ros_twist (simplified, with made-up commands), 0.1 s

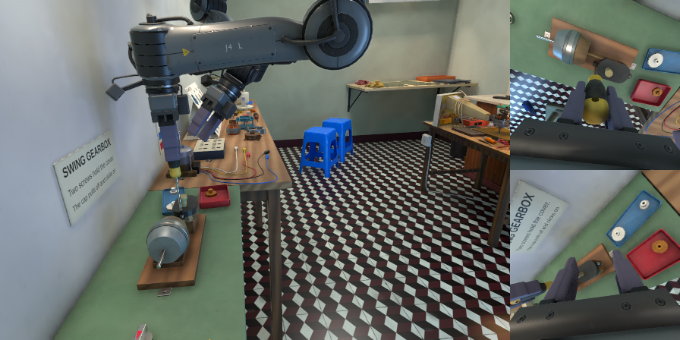R 272 -105 220, 61 25 -75, -28 -82 -49, 52. L 296 84 226, -1 0 -100, 20 -98 0, 30. Base. Camera 120 704 409, 1 -94 -35, -100 1 -4

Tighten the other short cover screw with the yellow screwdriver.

right_twist: {linear: {x: 0.006, y: 0.023, z: 0.002}, angular: {x: -0.03, y: -0.17, z: 0.33}}
right_gripper: {position: 0.052}
left_twist: {linear: {x: 0.003, y: -0.005, z: 0.000}, angular: {x: -0.04, y: -0.01, z: -1.94}}
left_gripper: {position: 0.000}
cmd_vel: {linear: {x: 0.000, y: 0.000}, angular: {z: 0.00}}
